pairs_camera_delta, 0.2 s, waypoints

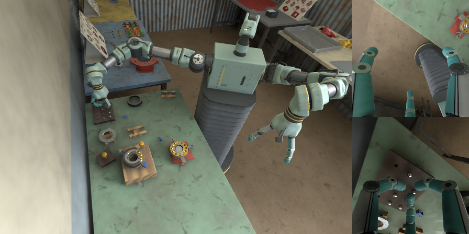R -450 -73 1198, -6 65 75, 92 -26 30, 21, tips 0 -19 132, 16 9 132, -16 10 133. L 374 97 744, -7 65 75, -99 -16 4, 142, tips 0 82 147, 71 -41 147, -71 -41 147. Base. Camera 928, 7 -65 -75

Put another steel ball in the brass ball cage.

R: position x=-20 y=+0 z=+21 rotation rx=-0.1 ry=+1.6 rz=+2.4 grip=-1 thumb thumb_x=+0 thumb_y=+0 thumb_z=+0 index index_x=+0 index_y=+0 index_z=+0 middle middle_x=+0 middle_y=+0 middle_z=+0 | L: position x=+0 y=+0 z=+0 rotation rx=+0.0 ry=+0.0 rz=+0.0 | base forward=+0 left=+0 turn_left=+0.0
